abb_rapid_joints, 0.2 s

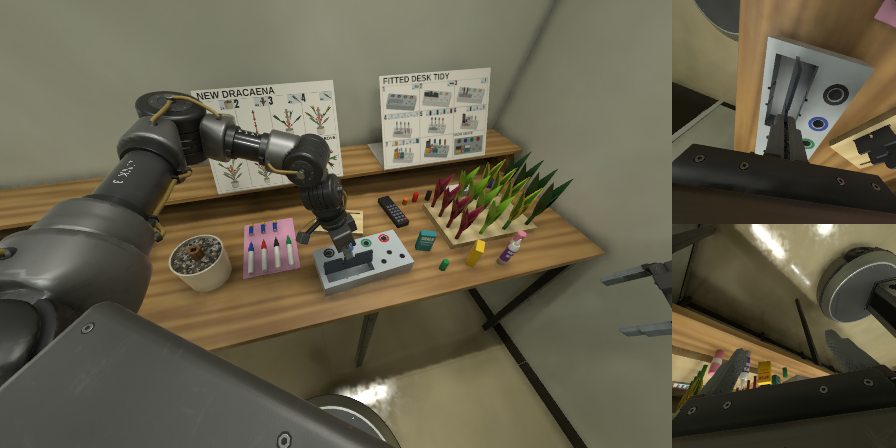R joints 97 54 -109 67 -72 33 16, 559 -452 133, 0 42 -91, -100 0 0, 110. L joints 94 33 -106 112 -58 0 119, 489 142 102, 4 -31 -95, 75 64 -17, 3. Torso joints 672. Base. Head 22 47. Camera 123 30 627, 63 25 -73, 37 -93 0
T_ROB_R: MoveAbsJ [96.6,53.7,-108.7,66.9,-72.5,33.1,16.0], vmax, fine, tool0;
T_ROB_R: g_MoveTo 110.0;
T_ROB_L: MoveAbsJ [93.9,33.5,-106.0,111.8,-58.0,-0.4,119.1], vmax, fine, tool0;
T_ROB_L: g_MoveTo 3.0;
Set_torso [671.7];
Set_base [0.0,0.0,0.0];
Set_head [21.9,47.1];

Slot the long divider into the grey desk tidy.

T_ROB_R: MoveAbsJ [96.6,53.5,-108.8,66.6,-72.5,33.2,15.9], vmax, fine, tool0;
T_ROB_L: MoveAbsJ [94.2,32.1,-106.7,114.7,-59.3,-5.9,121.7], vmax, fine, tool0;
T_ROB_L: g_MoveTo 0.0;
Set_base [-0.2,0.0,0.0];
Set_head [21.8,47.0];
